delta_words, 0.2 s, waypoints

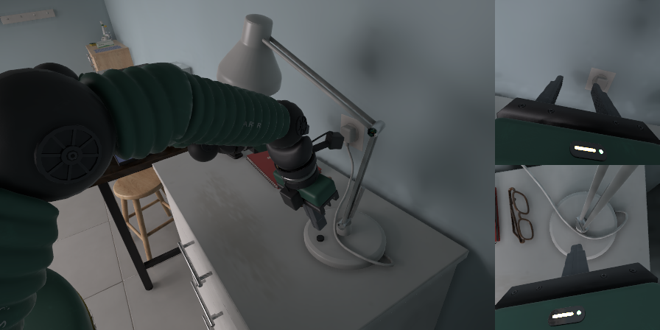R 94 440 471, 26 95 19, 59 0 -81, 0. L 88 347 744, 87 12 47, 48 0 -88, 61. Base. Camera 508, -6 52 85, 99 12 0

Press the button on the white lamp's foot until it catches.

R right 1 tipaway 0 open 1 L right 1 tipaway 0 B500500500
